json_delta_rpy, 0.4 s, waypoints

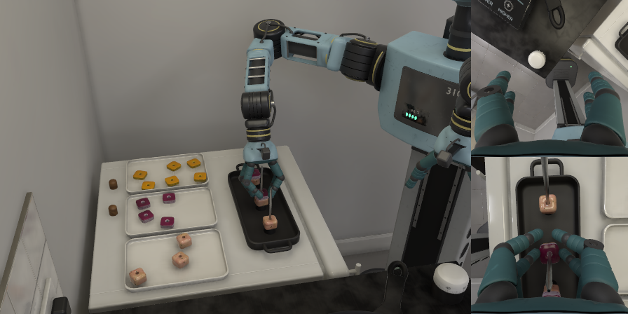R 423 -260 68, 24 34 -91, 81 -59 0, 11, tips 19 -16 129, 19 11 128, -19 23 131, -19 -23 131. L 399 164 284, 0 0 -100, 0 -100 0, 112, tips 19 66 131, 19 -66 131, -19 -66 131, -19 66 131. Base. Camera 1164 384 837, -59 -59 -56, -70 71 -1

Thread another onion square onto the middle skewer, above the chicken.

{"right": {"position": {"x": -0.2, "y": -0.5, "z": 40.8}, "grip": 0.41, "thumb": {"thumb_x": 0.0, "thumb_y": -13.9, "thumb_z": 2.6}, "index": {"index_x": 0.0, "index_y": 19.5, "index_z": 3.6}, "middle": {"middle_x": 0.0, "middle_y": 9.1, "middle_z": 0.5}, "ring": {"ring_x": 0.0, "ring_y": -9.1, "ring_z": -0.1}}, "left": {"position": {"x": -0.1, "y": -0.2, "z": 0.1}, "rotation": {"roll": 0.0, "pitch": -0.1, "yaw": 0.0}}, "base": {"forward": 0.3, "left": -0.1, "turn_left": 0.0}}
